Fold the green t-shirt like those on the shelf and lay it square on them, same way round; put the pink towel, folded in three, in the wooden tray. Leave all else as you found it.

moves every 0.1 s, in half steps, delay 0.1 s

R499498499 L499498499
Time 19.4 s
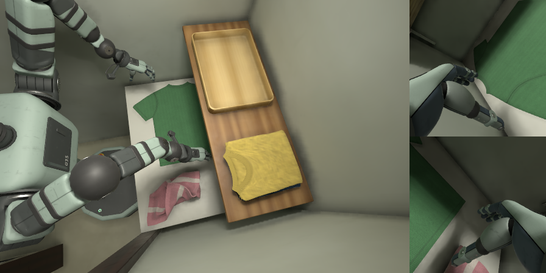C571 R512708296500600500599500516080t513490603i518589604m503590605r489590602e455606259 L448695381500600500401500484081t513510603i518411604m503411605r489410602e410583364

R493496496
R483490492
R469482486501502499500 L497498497
R459476482500504497500
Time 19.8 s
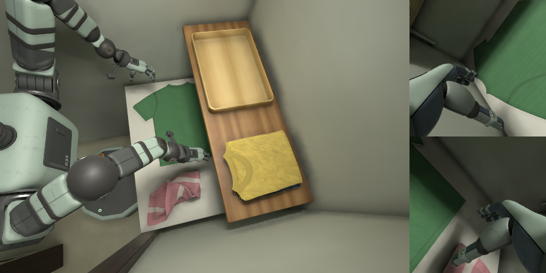C571 R509706295501600500599499515080t513490603i518589604m503590605r489590602e453603258 L449695381500600500401500484081t513510603i518411604m503411605r489410602e410583364

R449470479500504497500
R442462475501504496500
R443454471501506496500
R450446469500506497500
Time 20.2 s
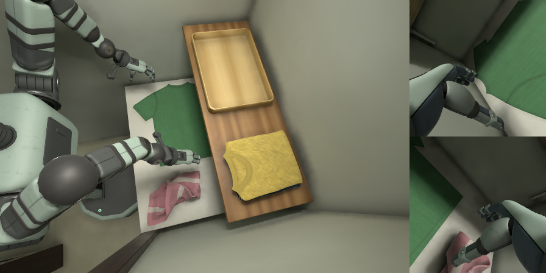C571 R499699291503600501599497512080t513490603i518589604m503590605r489590602e448597257 L448695381500600500401500484081t513510603i518411604m503411605r489410602e410583364

R463438467500508494500
R477434466500510492500
R487430467500512492500
R494430468501512490500
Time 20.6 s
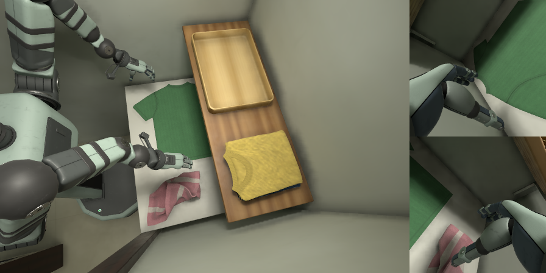C571 R492684283509600500599491504080t513490603i518589604m503590605r489590602e434584251 L448695381500600500401500484081t513510603i518411604m503411605r489410602e410583364

R497428468501512487500
R498428466499512489500e467476459
R498428466499512489500e481482443
R500428467499512489500e490488440
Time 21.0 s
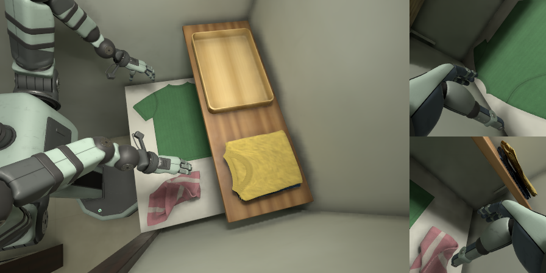C571 R492670277517599499598483496080t513490603i518589604m503590605r489590602e426579245 L448695381500600500401500484081t513510603i518411604m503411605r489410602e410583364

R501428469499512489500e491492447
R501428472498512487500e493496454
R504426474498512485500e495498461
R507426477498512485500e500502467
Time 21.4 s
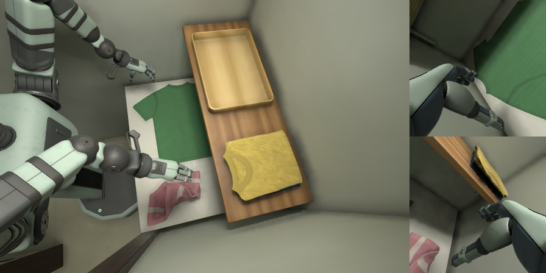C571 R493654271526596496596474488080t513490603i518589604m503590605r489590602e424576232 L448695381500600500401500484081t513510603i518411604m503411605r489410602e411583364

R510426480496512486500e503502476
R513428479498514487500e494498489
R514434481498512487500e485494502
R513442485497510489500e483494507
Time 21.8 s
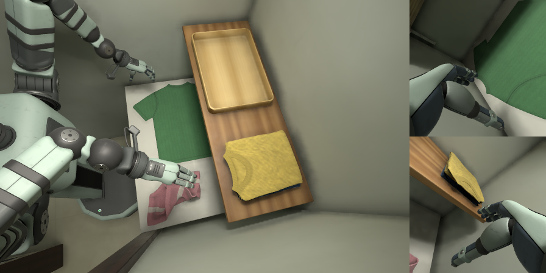C571 R496638266535593492591464479080t513490603i518589604m503590605r489590602e423576227 L448695381500600500401500484081t513510603i518411604m503411605r489410602e410583364

R509454490498508490500
R507466493498506493500
R504478493498504496500
hold
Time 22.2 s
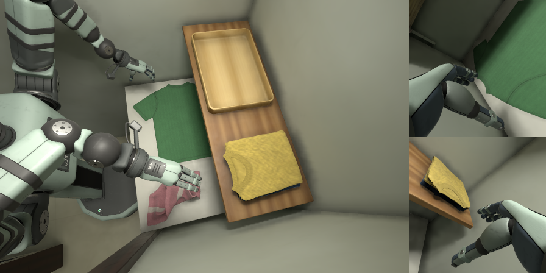C571 R499629264540591488587458475080t513490603i518589604m503590605r489590602e419575228 L448695381500600500401500484081t513510603i518411604m503411605r489410602e410583364

hold
R499500499
hold
R499498499
R497488497e503490500 L499488499e503490500
R497474497e503474500 L499472499e503474500
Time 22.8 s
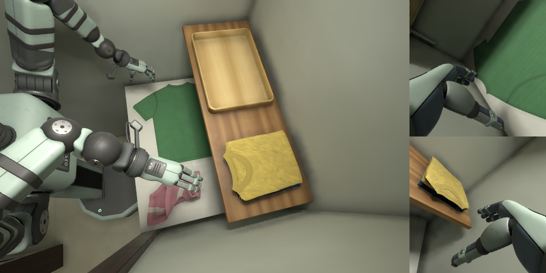C571 R499628264540591488587458475080t513490603i518589604m503590605r489590602e419574228 L448694381500600500401500484081t513510603i518411604m503411605r489410602e410582364

R497458497e501462499 L497458497e501460499
R497448497e499458499 L497448497e497454492
R497448497e497458500 L497448497e495454490
R497456497e500460500 L499454499e500458497
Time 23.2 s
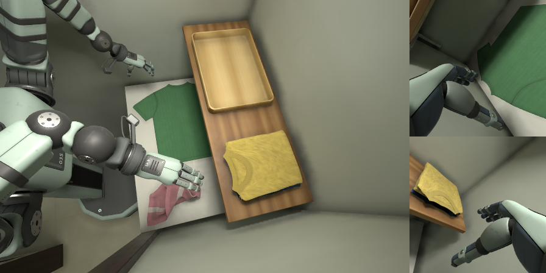C571 R499619264540591488587458475080t513490603i518589604m503590605r489590602e419568228 L448685381500600500401500484081t513510603i518411604m503411605r489410602e410575363

R499460499e503460500 L499458499e503460500
R500460497e503460500 L499460499e504462501
R500468497e504460501 L499468499e509466508
R497482497e506470503 L499482499e512478513
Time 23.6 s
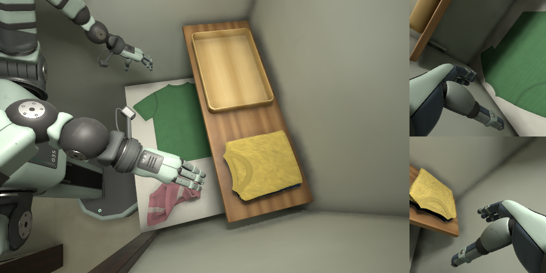C571 R499610264540591488587458475080t513490603i518589604m503590605r489590602e418559228 L448676381500600500401500484081t513510603i518411604m503411605r489410602e409566362

hold
hold
R499498499
hold
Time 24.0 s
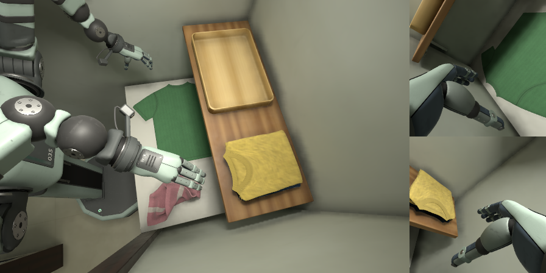C571 R499609264540591488587458475080t513490603i518589604m503590605r489590602e419555228 L448676381500600500401500484081t513510603i518411604m503411605r489410602e411563364

Rt500501500i500499500m500499500r500499500 Lt500499500i500501500m500501500r500501500
R496508499501498501500t500504501i500496501m500496500r500496500 L500500497t500496501i500504501m500504500r500504500
R494520500500496503500t500507501i500493501m500492500r500493500 L500506497t500493501i500507501m500508500r500508500
R493536505502494504500t500509501i500491501m500490500r500490500 L501512499t500491501i500509501m500510500r500510500
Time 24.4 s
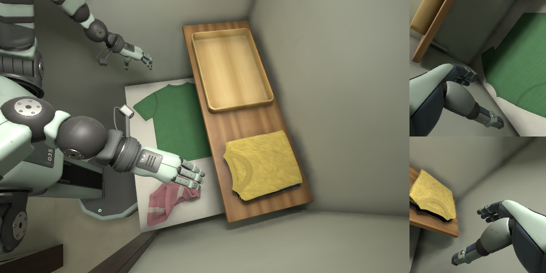C571 R498610265540591489588459475080t513492604i518586605m503587605r490587602e419555228 L449676381500600500401500484081t513508604i518414605m503413605r489412602e411563364

R491552508502494507500t500511500i500490500m500489500r500489500 L504518498500498500500t500489500i500510500m500511500r500511500
R488564511500492508500t500511500i500489500m500489500r500489500 L505524497t500489500i500511500m500511500r500511500
R485576514501488511500t500511500i500489500m500489500r500489500 L504528496500498500500t500489500i500511500m500511500r500511500
R482582514501486511500t500511500i500489500m500489500r500489500 L504530496501498499500t500489500i500511500m500511500r500511500
